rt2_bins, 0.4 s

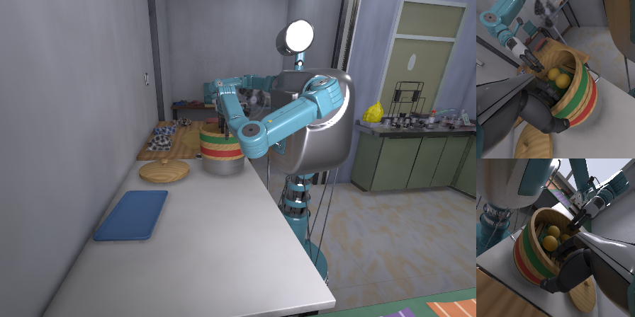R 366 -281 991, 0 0 -100, 0 100 0, 52, tips 15 13 125, 21 80 125, 4 81 125. L 367 -50 989, 0 0 -100, 1 100 0, 45, tips 15 -17 124, 21 -77 126, 4 -77 125. Base. Camera 512 987 1274, -18 -92 -36, -98 18 3

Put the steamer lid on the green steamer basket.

0 129 128 155 128 128 128 117 128 128 128 128 128 128 128 128 128 129 129 155 128 128 128 137 128 128 128 128 128 128 128 128 128 128 128 128
